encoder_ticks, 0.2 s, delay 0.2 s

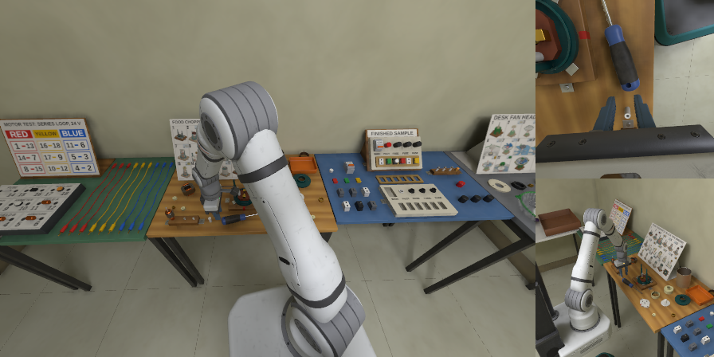R joints -29 33 113 0 34 129, 487 235 56, 1 0 -100, -98 17 -1, 28. Torso joints 477. Base. Camera 3 133 710, 69 -15 -71, -21 -98 0
1719,2418,3337,2044,2434,3519,28,477,0,0,2048

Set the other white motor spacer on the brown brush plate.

1716,2425,3325,2052,2442,3515,28,477,0,0,2048
